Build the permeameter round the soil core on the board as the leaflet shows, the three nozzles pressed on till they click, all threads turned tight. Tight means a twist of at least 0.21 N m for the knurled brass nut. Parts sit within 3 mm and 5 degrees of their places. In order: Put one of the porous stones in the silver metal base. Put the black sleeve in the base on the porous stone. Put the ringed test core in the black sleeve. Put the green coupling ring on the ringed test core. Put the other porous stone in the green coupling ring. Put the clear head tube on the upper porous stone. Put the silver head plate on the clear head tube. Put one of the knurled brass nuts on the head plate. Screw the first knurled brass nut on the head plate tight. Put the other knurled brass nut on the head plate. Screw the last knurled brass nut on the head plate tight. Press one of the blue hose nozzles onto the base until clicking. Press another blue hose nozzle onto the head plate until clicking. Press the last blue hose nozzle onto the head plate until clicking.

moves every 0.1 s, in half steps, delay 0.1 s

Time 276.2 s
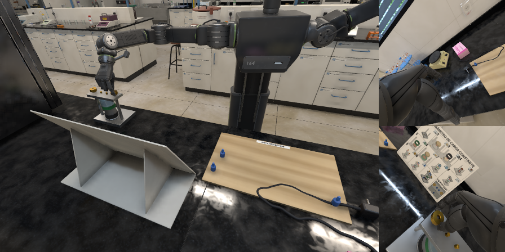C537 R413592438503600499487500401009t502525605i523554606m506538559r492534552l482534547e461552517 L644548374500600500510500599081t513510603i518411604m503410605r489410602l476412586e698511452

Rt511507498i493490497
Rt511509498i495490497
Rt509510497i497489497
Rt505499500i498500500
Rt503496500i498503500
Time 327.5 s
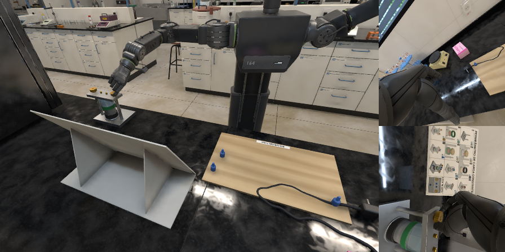C537 R414593438433574493511500401013t511522604i514557604m505538552r491535547l482535543e471554531 L644548374500600500510500599081t513510603i518411604m503410605r489410602l476412586e698511452

R502498498500530500500
R500496498500524500500
hold
Rt510541476i507461477r500501500
hold
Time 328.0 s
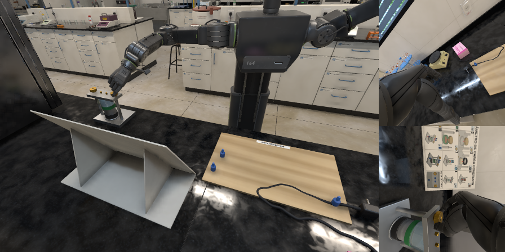C537 R414593438433575502497500400013t510522604i514557604m505538552r491535547l482535543e470556529 L644548374500600500510500599081t513510603i518411604m503410605r489410602l476412586e698511452

hold
hold
R502498502502506500500
R502498502502512500500
R500498500500516502500
R500496500500516502500
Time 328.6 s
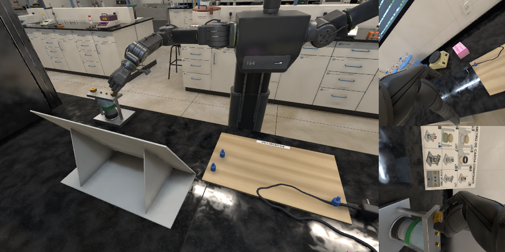C537 R415593438434575504494500400013t510522604i514557604m505538552r491536547l482535543e470557529 L644548374500600500510500599081t513510603i518411604m503410605r489410602l476412586e698511452

R500496500500512502500t511542476i507461478
hold
hold
R500498502500504500500
hold
hold
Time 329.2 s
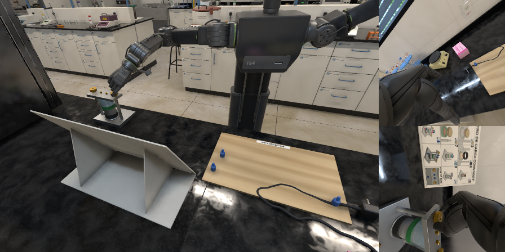C537 R414593438433574508488500401013t511522604i514556604m505538552r491536547l482535543e469557528 L644548374500600500510500599081t513510603i518411604m503410605r489410602l476412586e698511452

hold
Rt506524491i503478492
Rt501500500i500499500
Rt500499500i499501500
Rt500499500i499502500
Rt500499500i499502500
Rt500498500i499502500
Rt501490499i499509500m500499504r500500501l500498502
